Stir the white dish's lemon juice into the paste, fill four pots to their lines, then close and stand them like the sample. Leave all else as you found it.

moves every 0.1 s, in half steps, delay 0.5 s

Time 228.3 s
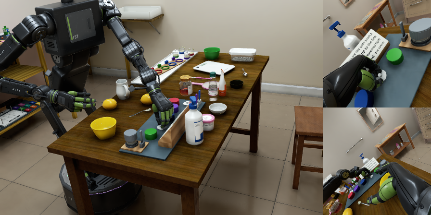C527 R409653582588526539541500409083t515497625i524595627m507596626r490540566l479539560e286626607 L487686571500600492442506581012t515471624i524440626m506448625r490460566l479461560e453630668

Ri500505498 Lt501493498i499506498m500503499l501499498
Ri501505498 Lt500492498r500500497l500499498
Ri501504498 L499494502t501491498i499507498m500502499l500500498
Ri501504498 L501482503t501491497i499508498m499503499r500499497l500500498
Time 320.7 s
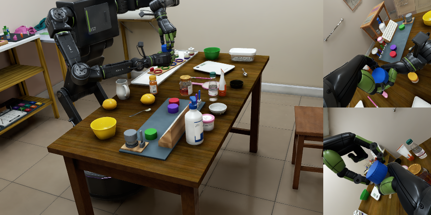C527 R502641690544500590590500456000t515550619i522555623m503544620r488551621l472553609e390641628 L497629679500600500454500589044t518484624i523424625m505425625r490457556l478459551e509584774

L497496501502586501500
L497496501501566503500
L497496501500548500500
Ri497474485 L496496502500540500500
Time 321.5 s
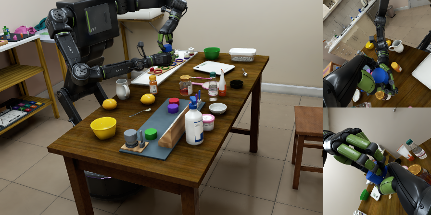C527 R502641690544500590590500456000t515550619i522555623m504544620r488551621l472553609e390641628 L497629679500600499572501570044t517484624i522424625m504425625r490457556l478459551e510587769

L498496503503518499500
Rt506530481i497473485 L498496503503516499500t494454483e501492482
L496496502501516498500
L497498501501516498500
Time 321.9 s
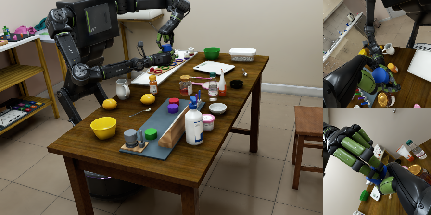C527 R503641690545500589589500455000t515550619i522555623m503544620r488551621l472553609e390642629 L497629679500600499588501548044t519484624i523425625m506426624r490457556l478459551e511588762

L497498501501516498500
L497496501503516499500t493454482
L497496501503516499500
L498496503501516498500
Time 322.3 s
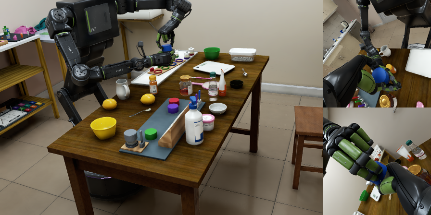C527 R503641690545500589589500455000t515550619i522555623m503544620r488551621l472553609e390643629 L497629680499600499593501537044t519484624i523424625m506426624r490457556l478459551e511588759

L496496502501516498500
Rt507529482i497472484 L497498501501518498500t492454482m500521493
L497498501501518498500
R497498501500500500500 L497496501500496500500
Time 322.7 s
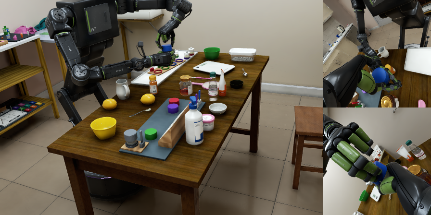C527 R503641690545500589589500455000t515550619i522555623m503544620r488551621l472553609e389642630 L497629679499600499596501529044t519484624i523425625m506426624r490457556l478459551e511588756

Lt490454482
R495496504 L496496502
hold
hold
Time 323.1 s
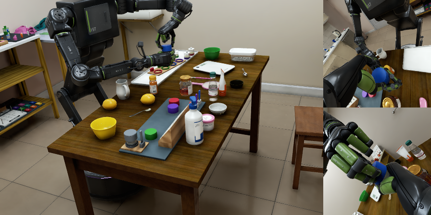C527 R503641690546500589589500454000t515550619i522555623m503544620r488551621l472553609e389643630 L497629679499600499598501521044t519484624i523424625m505426624r490457556l478459551e511588754

hold
hold
Rt504521488i498479489m501497498 Lt491458484i499522494m501520493
Rt501506497i499494497m500499499 Lt489463488i499519496m502518495
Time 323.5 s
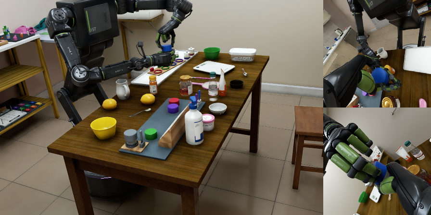C527 R503641689548501588588500452000t515550619i522555623m504544620r488551621l472553609e388644632 L497629680499600499597501525044t517484624i523425625m505425624r490457556l478459551e511589755

Rt500499500i500501500m500501500r500501500l500501500 Lt488467490i500517496m502516496
Rt500497500i501502500m499504500r500504500l500504500 Lt489470492i499516497m502514497
Rt499495501i501504500m499507501r500506500l499507500 Lt499474494i498513497m500515496
Rt499482504i500512501m498516503r499515500l500513500 Lt507476496i498511498m499516495
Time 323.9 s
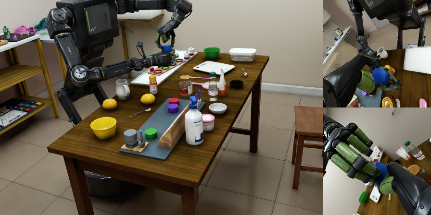C527 R503641689547500588588500453000t515550619i522555623m504544620r488551621l472553609e388644631 L497629679499600499597501525044t516484624i523425625m505425625r490457556l478459551e511589755

Rt499477505i500514501m499517504r499513501 Lt510477496i498510498
Ri499514501m500514503r500507500l500509500 Lt511477496i498509498m498515495
Rt500493502i498508501m500508502r501503500l501504500 Lt510476496m498514496
Ri499498501m502504502r501501500 Lt508476496
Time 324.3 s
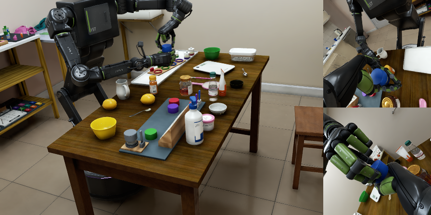C527 R503641689547500588588500453000t516548619i522559624m503545620r488553621l472555609e389644631 L497629680499600499597501524043t502483623i525427625m508423626r490457556l478459551e511589755

Ri500491500m502502501 Lt506476496m499513497
hold
Lt505476496i498510498m500512497
hold
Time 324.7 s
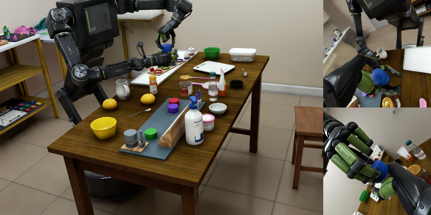C527 R503641690546500589589500454026t515527624i522574625m502563624r487567622l472568609e389643630 L497629679499600499597501523045t506485623i525427625m508424625r490457556l478459551e511589754

hold
hold
Rt500493500i500507500m500508500r500507500l500508500 L497486501t504476496
Rt500481500i500519500m500519500r500518500l500519500 L497474501
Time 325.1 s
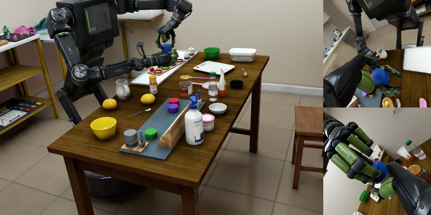C527 R503641690546500589589500454027t515526624i521568625m504567625r488568622l473570609e389643630 L497629679499600499597501523045t511485624i525426625m507424625r490457556l478459551e511589754

Rt500481500i500518500m500518500r500518500l501515501 L502458504
Rl501508500 L511450509
Rm500504500l500503499 L528454523500494500500
R497498498 L544468539500488500500t504476496i498511498e502482533
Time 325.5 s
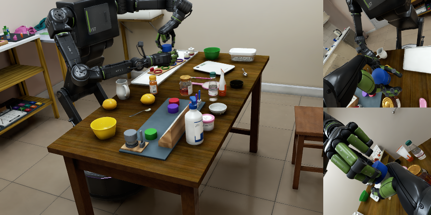C527 R503641690546500589589500454027t515526625i521568625m504568625r488568622l473570609e389643630 L497629680499600499597501523046t513485624i525426625m507424625r490457556l478459551e511589754

R493498492r500501500 L559490557501482498500e498490552
R486498480 L570510571501478498500e495502564
R480498467 L574528580500474500500e491510571
R473498454 L575536583500472500500
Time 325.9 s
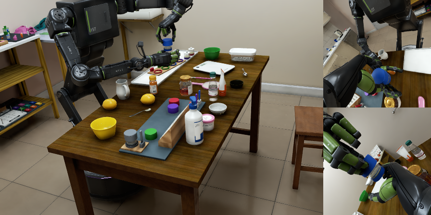C527 R503641690546500589589500454064t515508625i521586625m504586625r488586622l473588610e389643630 L499621680499600499597501523046t514485625i525425625m507424625r490457556l478459551e511586754

R465498445 L575536583501472498500
R456500440500502500500 L573538582503472499500
R443502435497506501500 L572538583503472499500
R431506435497510501500 L566538585501472498500
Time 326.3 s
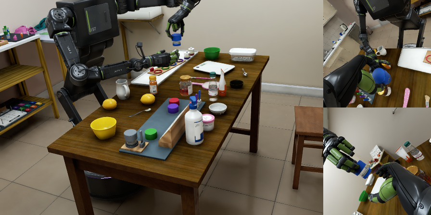C527 R501641687546501589589500454066t515506625i521587625m504587625r488588622l473586610e388642628 L513620694500600499593501537046t516486625i525425625m507425625r490457556l478459551e511584765

R416510430496516502500 L549538591499468497500
R407512430494518503500 L526538594500462500500
R400512428494520503500 L499540597500456500500
R401512427495522504500 L479542601501452498500
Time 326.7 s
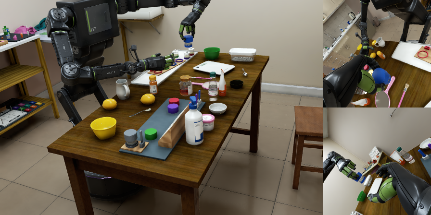C527 R494641675547501588588500453066t515506625i521587625m504587625r488588622l473586610e381637619 L530629712499600500583501556046t516486625i525425625m507425625r490457556l478459551e508587779

R401514427494522506500 L459542599501448498500
R401514427494524506500 L448544594500444500500
R401514427494526506500 L435544587500440500500e400454592
R401516427494528506500 L427544582500438500500e392452579
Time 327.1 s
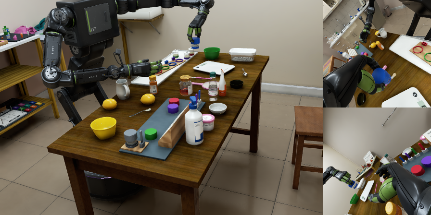C527 R476644659557506582582500443066t515506625i521587625m504587625r488588622l473586610e359637615 L540638732499600499566501575046t516486625i525425625m507425625r490457556l478459551e502589792

R401514427493530508500 L421544577500434500500e391454564
R403514428493530508500 L417546575502434501500
R408514431495530509500 L422546566501438498500
R417516436495528509500 L431548559501444498500
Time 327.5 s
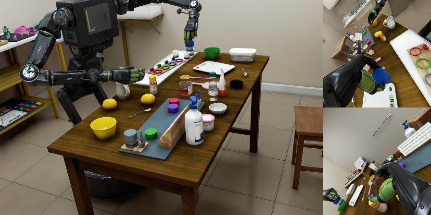C527 R455647643570513570571500429066t515506625i521587625m504587625r488588622l473586610e333635620 L531648753500600500531500595046t516486625i525425625m507425625r490457556l478459551e486583814

R437512450496524507500 L449546544500458500500
R458508464497518505500 L467544529500472500500
R480506479501510503500 L486538513502486501500
R494504490 L498526503
